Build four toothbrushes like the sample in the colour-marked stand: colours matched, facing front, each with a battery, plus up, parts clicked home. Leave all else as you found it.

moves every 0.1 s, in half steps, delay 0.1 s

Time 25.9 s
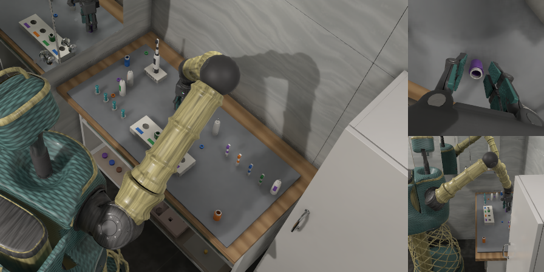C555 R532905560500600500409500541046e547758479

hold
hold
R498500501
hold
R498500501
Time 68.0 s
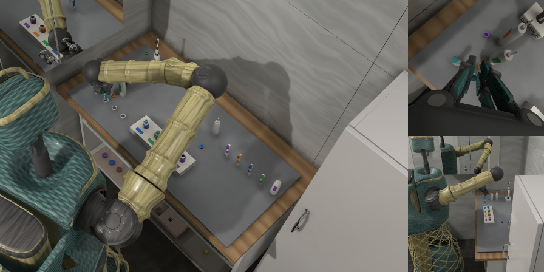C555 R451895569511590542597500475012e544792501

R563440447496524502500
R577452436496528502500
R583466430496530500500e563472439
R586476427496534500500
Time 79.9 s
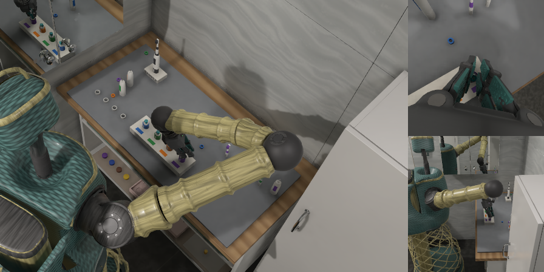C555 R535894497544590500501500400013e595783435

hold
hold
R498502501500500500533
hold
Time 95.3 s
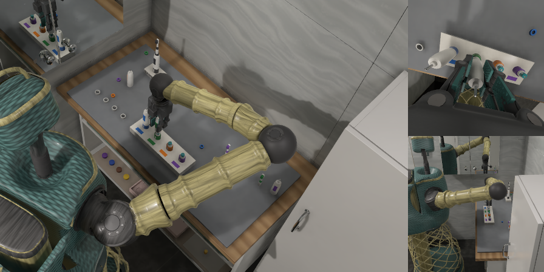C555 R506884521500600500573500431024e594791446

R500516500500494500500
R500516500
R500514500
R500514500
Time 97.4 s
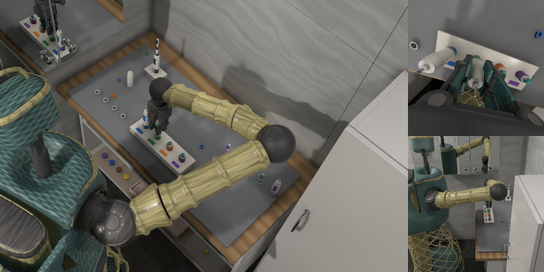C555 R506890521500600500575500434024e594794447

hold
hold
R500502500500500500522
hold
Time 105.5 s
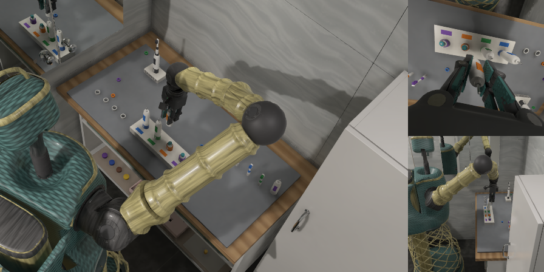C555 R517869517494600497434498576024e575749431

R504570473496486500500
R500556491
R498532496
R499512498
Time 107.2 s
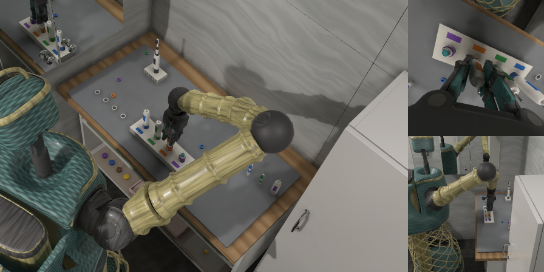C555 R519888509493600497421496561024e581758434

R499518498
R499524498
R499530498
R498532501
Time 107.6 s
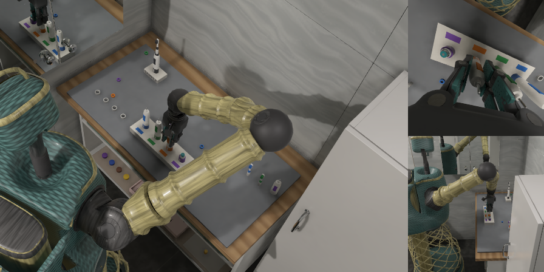C555 R519890509494600498421496561024e581758435

R500528500
R500520500
R499508498501500502500
R499500498
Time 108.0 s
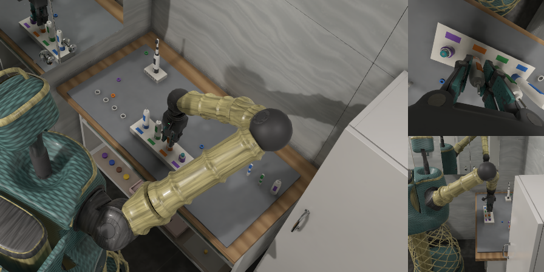C555 R519890509493600498421496561024e581758435

R500492500
R500490500
hold
hold
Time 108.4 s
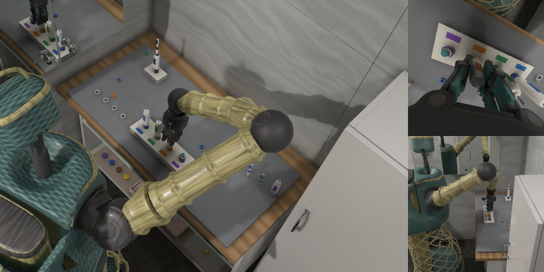C555 R519888509493600498421496561024e581758434

hold
R498506501
R498510501
hold
hold
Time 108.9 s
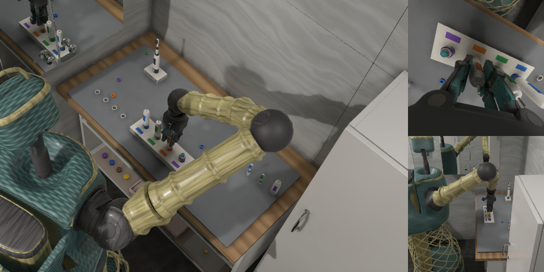C555 R519890509493600498421496561024e581758434

hold
R500502500500500500522
hold
hold
hold
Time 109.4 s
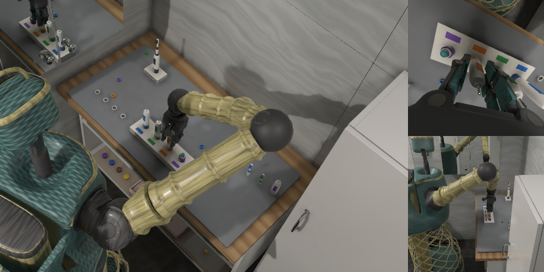C555 R519890509493600498421496561043e581758435

R499486498
R500462500
R498432501
R499404498
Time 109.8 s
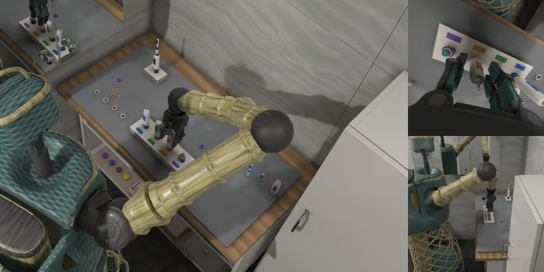C555 R519886509493600498421496561046e581757432

R522400500
R562424498500500496500
R597458491502500495500
R613488480502500495500
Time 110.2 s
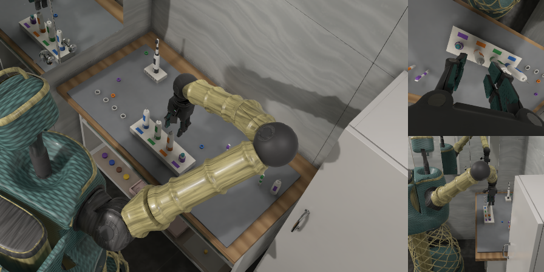C555 R525867509494600498421496561046e582753418

R610504464501500493500
R596508451501500493500
R574506451501500493500
R551504463
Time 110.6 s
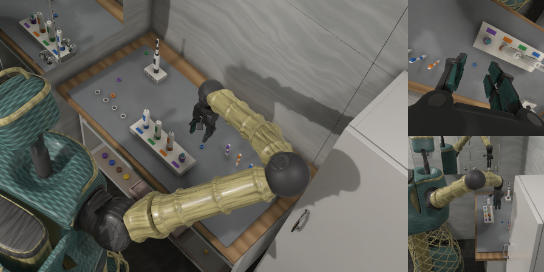C555 R550866500498600500420498561046e591761395

R529504478
R512502492
hold
hold
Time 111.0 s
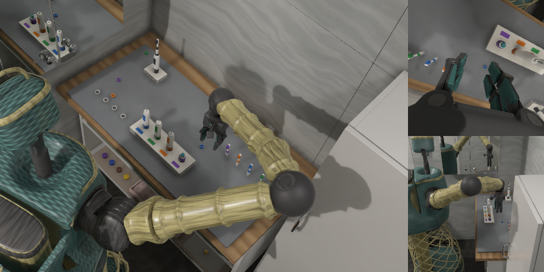C555 R556866496499600500420499560046e592763390

hold
Re491486505
Re474462511
Re459442517
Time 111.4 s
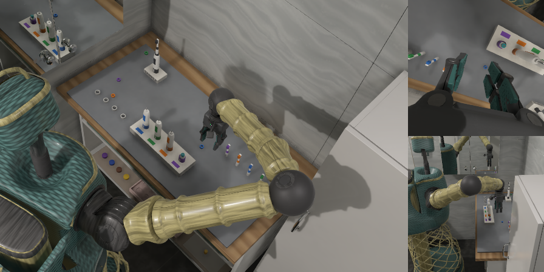C555 R556866496500600500420500560046e591762391

Re452436520
Re450438521
R500500500e447440523
Re446442526
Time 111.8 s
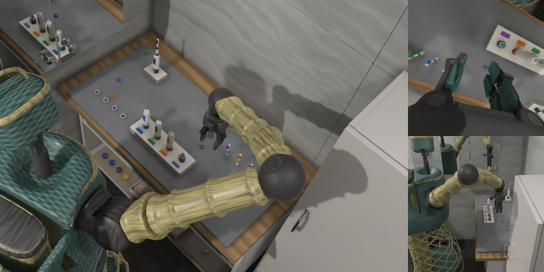C555 R556866496500600500420500561046e581749395

Re445444528
Re443448529
Re443452529
Re444454531
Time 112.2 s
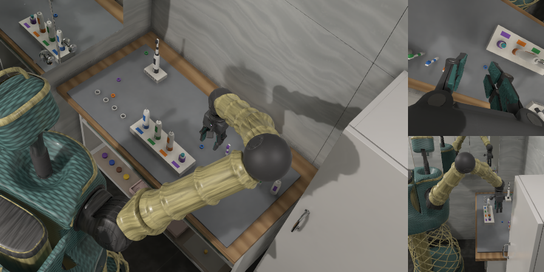C555 R556866496500600500420500561046e569736401

Re442456532
Re442462532
Re442466532
Re443468534
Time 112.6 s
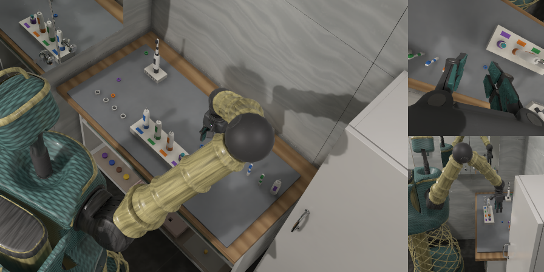C555 R556866496500600500420500561046e554725409

R499500498e445470533
Re450476530
hold
R500498500
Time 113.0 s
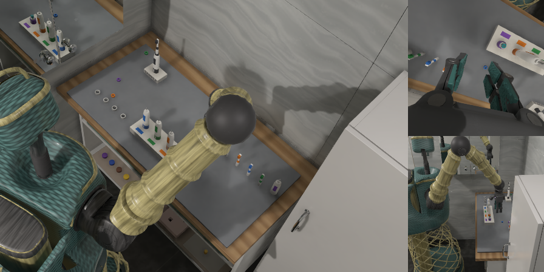C555 R556867496500600501420500561046e545721414

hold
hold
hold
R504480498e510502477
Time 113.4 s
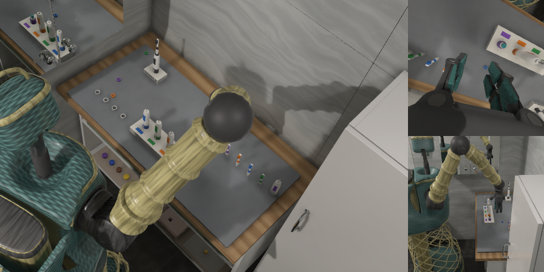C555 R556866496500600501421500561046e545720414

R517464494500498500500e528508450
R553470480500496500500e541516441
R587490469
R603506465498496501500
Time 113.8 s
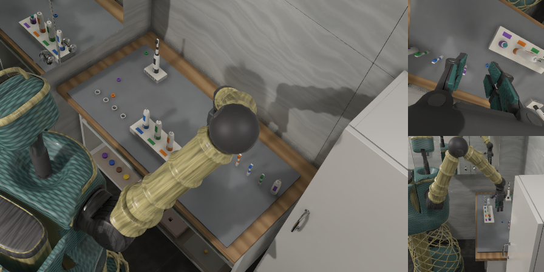C555 R561861494500600501420500559046e550722406

R607518463497494499500
R606524461499494498500e548534466
R606526461499494498500e545536470
R607528463e546538472
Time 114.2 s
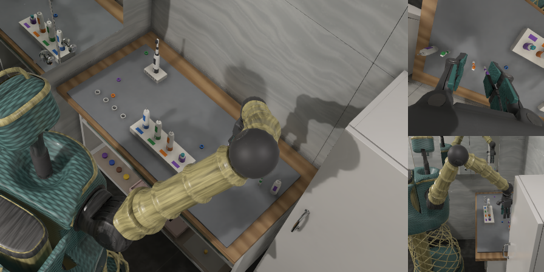C555 R587865485499600500417499556046e565732394

R607530463499496498500e546542472
R604532462499494498500e545544474
R601536464499494498500e537536490
R589542468501496497500e532532501
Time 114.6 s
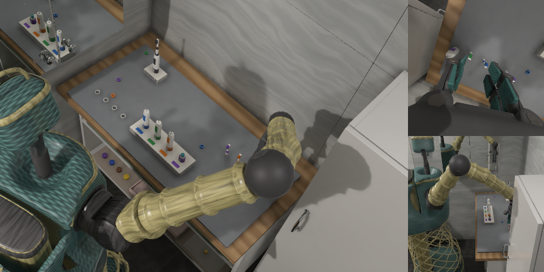C555 R607870478499600500415499553046e573740389

R573546476501496497500e531532504
R544544484e527528509
R519536493
R504520498499500498500
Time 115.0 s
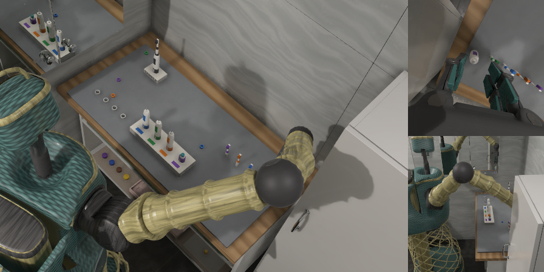C555 R623880472499600500414499551046e580747388

R498504501
R498498501
hold
R500502500
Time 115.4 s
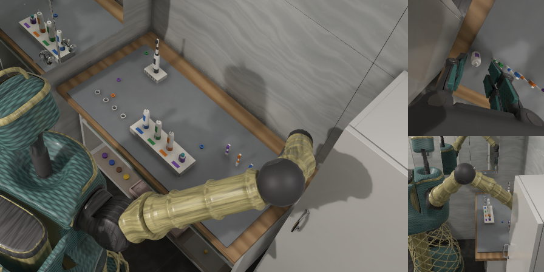C555 R624882472500600500414500551046e581748390

R498516501500498500500
R498534501500496500500
R500550500
R500558500
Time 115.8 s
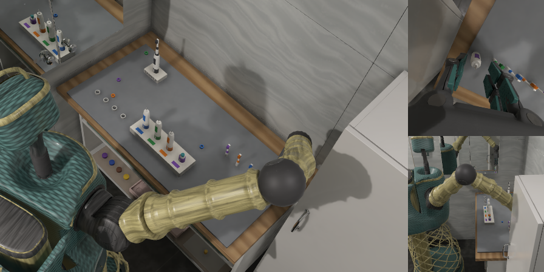C555 R624886472500600500413500550046e583750391

R497560499
R498552501e515522526
R498538501e509514522
R498524501
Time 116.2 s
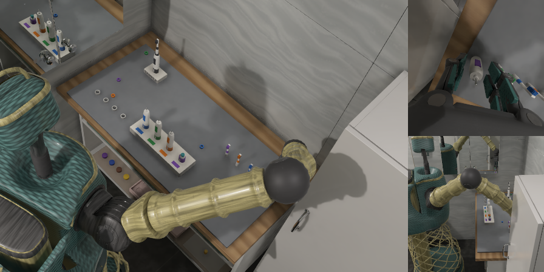C555 R624899472500600500413500549046e587755396

R499510498
R499502498
hold
hold
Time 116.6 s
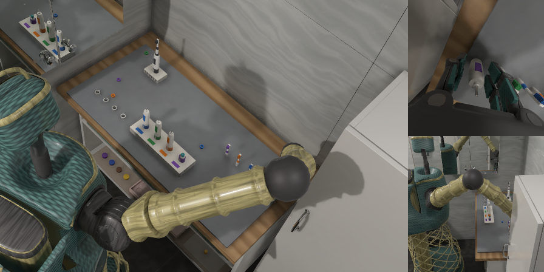C555 R624902472500600500413500549046e588757398

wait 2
R498498501500500500460
R498498501500500500460
R498498501500500500460
R500500500500500500474
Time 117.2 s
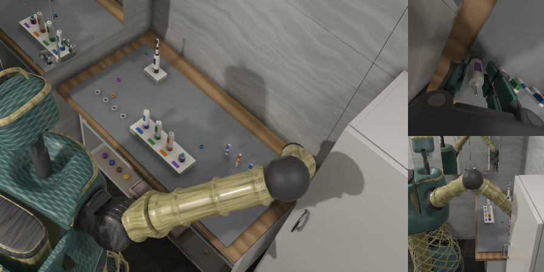C555 R624902472500600500413500549026e588757398

hold
hold
R498488501
R498466501
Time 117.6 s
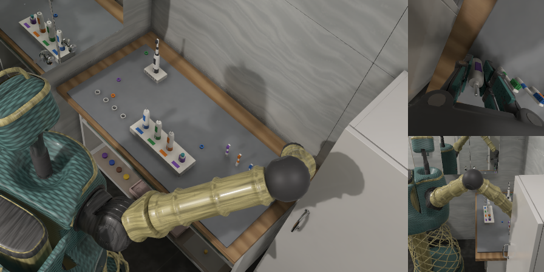C555 R624902472500600500413500549024e588757397

R490438503499502498500
R479410504499504498500
R461398511500506500500e451442475
R438406516498506501500e446438487
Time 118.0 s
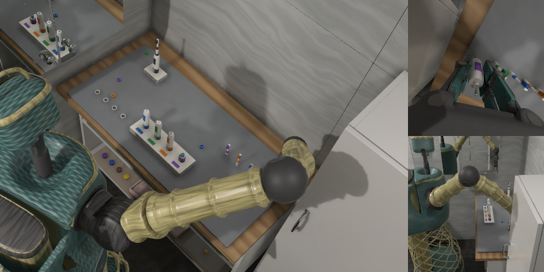C555 R621887473501600500414500551024e580747392

R419424521498506501500e445442501
R405446529500508500500e446446512
R394464530501508502500e447452523
R389480530499508503500
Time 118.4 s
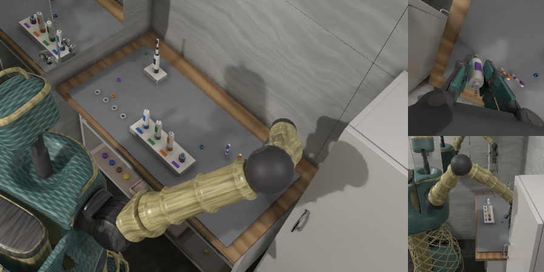C555 R603872478501600500417501556024e567734394

R386492532499508503500
R386500532501508502500
R386502532501508502500e449466553
R386504532501510502500
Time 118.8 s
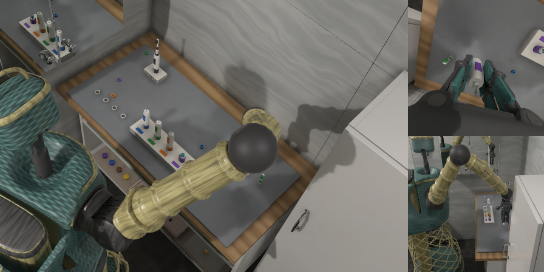C555 R582871484501600500420501560024e559728401

R384504532501508502500
R385504530501508502500e465486541
R387506529501508502500e472492541
R388512531501508502500e482500543
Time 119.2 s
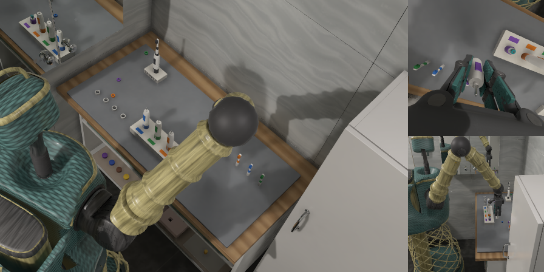C555 R557872490501600500424501565024e547722413

R397524531501506502500e483504554
R414538526501504502500e474506572
R443544516e476508571
R472544507501502502500e490512555
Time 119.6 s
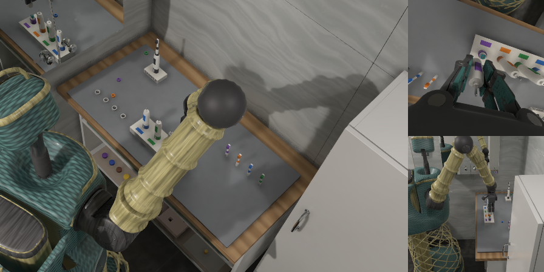C555 R535877496501600500428501569024e540721427

R494532501e501512533
R502514499501500502500e504506512
R500502500
hold
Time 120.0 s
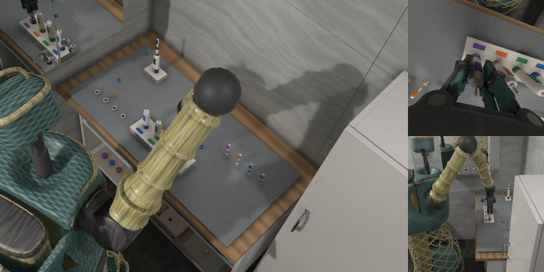C555 R532884497500600500428500570024e539723435

hold
hold
R502504499500496500500
R503508501500490500500
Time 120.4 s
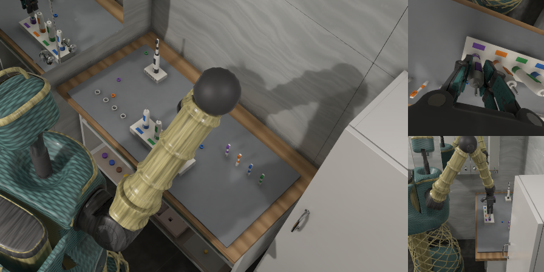C555 R532884497500600500428500569024e539723435

R503514501
R500516500
R497516499
R498514501
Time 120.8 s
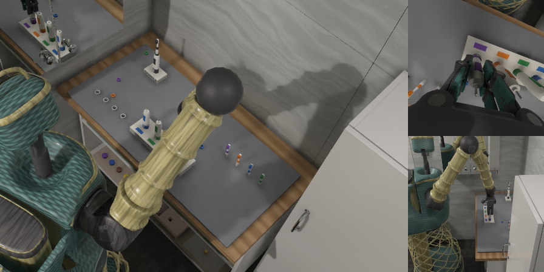C555 R532886497500600500425500566024e540725437

R500514500
R500518500
R500522500
R500530500
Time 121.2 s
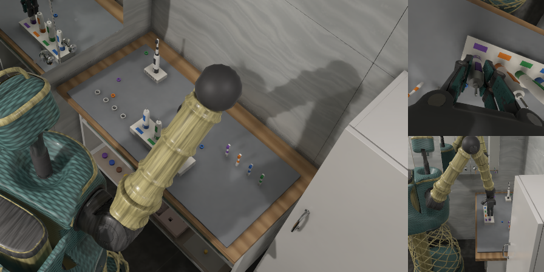C555 R532889497500600500425500566024e540726441

R500532500
R500528500
R502518499
R501508497
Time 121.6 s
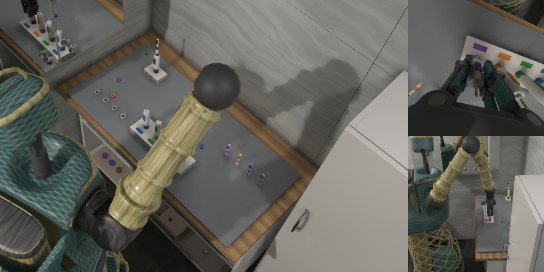C555 R532890497501600500425500566024e540726441

R501498497
R499492498
R498490501
hold
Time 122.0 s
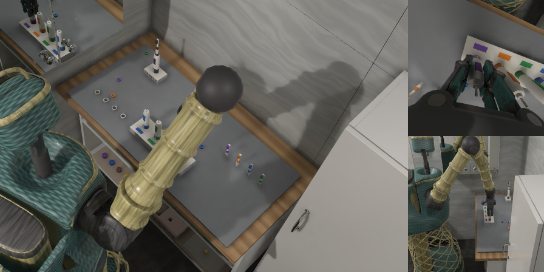C555 R532889497500600500425500566024e541726439

R500498500
hold
hold
R500504500
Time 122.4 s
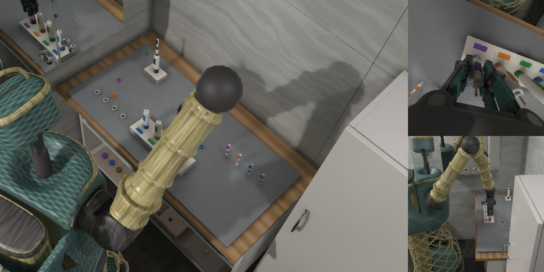C555 R532888497500600500425500566024e541726439

R500508500
R500508500
hold
hold
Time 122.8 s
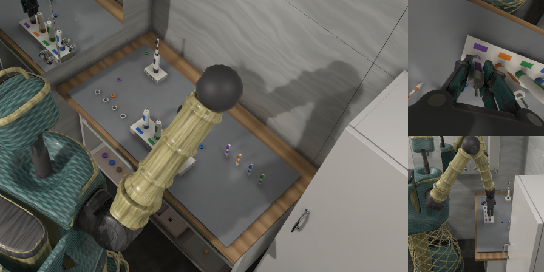C555 R532889497500600500425500566024e541726440

R497502499500500500520
hold
R500500500
hold
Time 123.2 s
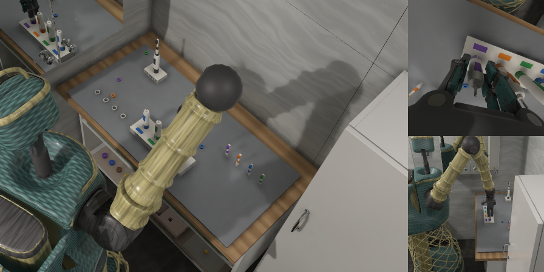C555 R532890497500600500425500566044e541726440

R500486500
R498464501
R498434501e498474436
R499404498500498500500
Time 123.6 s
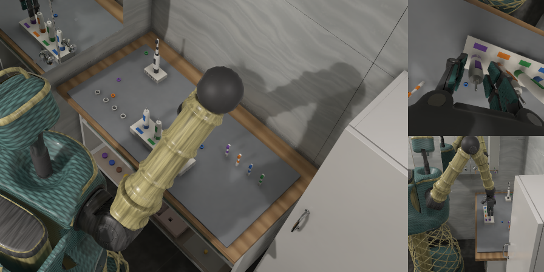C555 R532886497500600500425500566044e541725436

R506412515499480498500
R517454545499452498500
R531512569498430501500e580556524
R543562575498416501500
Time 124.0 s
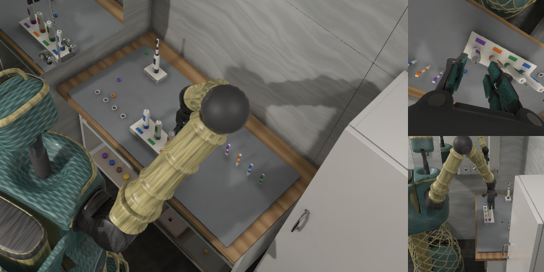C555 R533870501501600500415501552044e546723422

R553586563500410500500
R560592548502408499500
R560592534502416499500e584596536
R548594523502428499500e561584536
